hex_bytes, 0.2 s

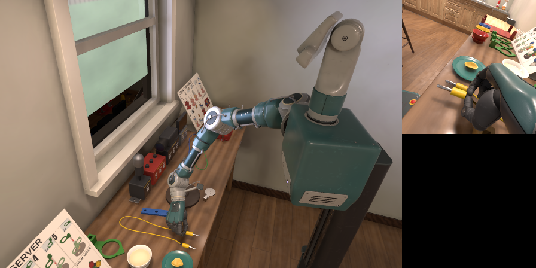R -12 977 786, 28 92 -28, -29 -20 -94, 0, tips 17 36 106, 19 53 108, 7 45 64, -10 41 58, -22 41 53. Base. Camera 1006, 3 52 85, 100 -6 0

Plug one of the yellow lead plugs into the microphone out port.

84782072187C821720FFF800800800800800800800800800800800800800800800800800800
